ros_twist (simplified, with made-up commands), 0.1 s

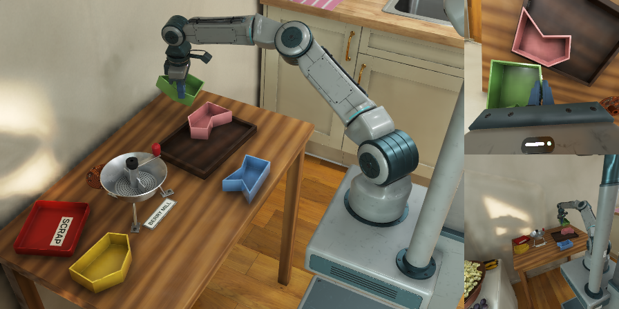R 730 -124 132, 3 -5 -100, -36 93 -6, 4. Base. Camera -60 1025 1051, 36 -67 -65, -88 -47 0

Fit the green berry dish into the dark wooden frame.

twist: {linear: {x: -0.035, y: 0.042, z: 0.009}, angular: {x: 0.20, y: -0.04, z: -0.71}}
gripper: {position: 0.000}
cmd_vel: {linear: {x: 0.000, y: 0.000}, angular: {z: 0.00}}
